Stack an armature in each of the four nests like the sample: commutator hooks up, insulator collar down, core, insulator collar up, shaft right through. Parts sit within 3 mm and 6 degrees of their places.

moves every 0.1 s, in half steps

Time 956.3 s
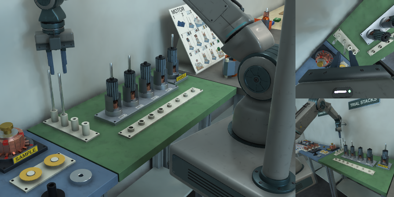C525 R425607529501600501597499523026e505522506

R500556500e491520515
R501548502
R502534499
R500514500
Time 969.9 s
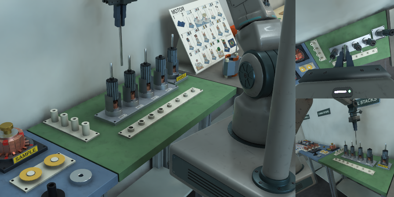C525 R473581577494599509581499559008e542507515

R595480566
R596482568
R595486566
R591492566
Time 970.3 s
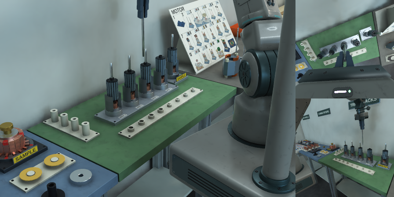C525 R493578591494599509581499559008e551506517

R584496560e538512523
R562504543
R538508527
R515508511
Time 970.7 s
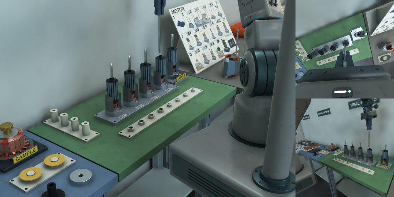C525 R507578600494599509581499559008e557508521

hold
hold
R500498500
hold
hold
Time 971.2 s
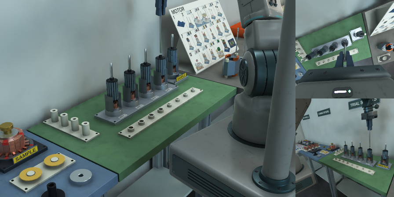C525 R507579600494599509581499559008e557509521

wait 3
R498508501
R498516501
R500524500
R500524500
